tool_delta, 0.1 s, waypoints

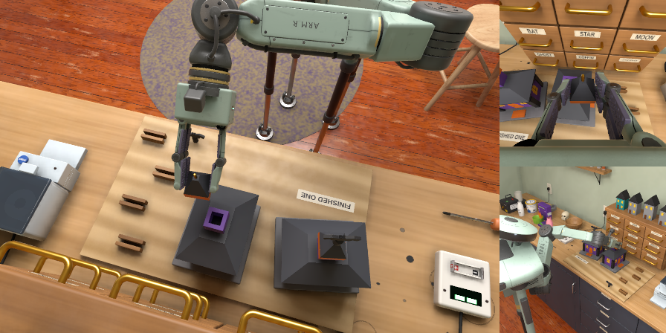R -87 493 198, -14 58 -80, -99 0 17, 41. Base. Camera 713, -1 91 41, 100 1 0

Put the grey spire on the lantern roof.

R517466537493501505491 B501500500
